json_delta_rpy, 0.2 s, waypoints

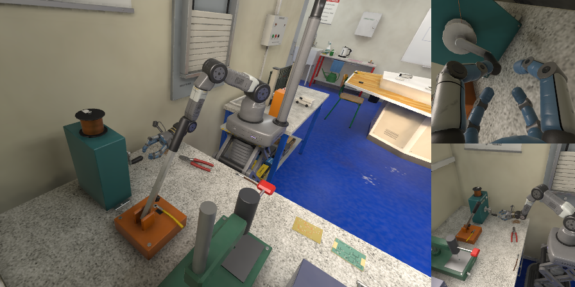R 562 -195 76, 93 -13 -34, -31 21 -93, 38, tips 0 -26 123, 26 0 123, 0 26 122, -26 0 123. Camera 1046 430 642, -72 -44 -53, -59 80 13

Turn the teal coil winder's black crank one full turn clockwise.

{"arm": {"position": {"x": 31.4, "y": 1.9, "z": -4.3}, "rotation": {"roll": 1.3, "pitch": -0.2, "yaw": -0.2}, "grip": 0.24, "thumb": {"thumb_x": 0.0, "thumb_y": 3.9, "thumb_z": -1.0}, "index": {"index_x": -6.9, "index_y": 0.0, "index_z": -2.1}, "middle": {"middle_x": 0.0, "middle_y": -6.9, "middle_z": -2.1}, "ring": {"ring_x": 6.9, "ring_y": 0.0, "ring_z": -2.1}}}
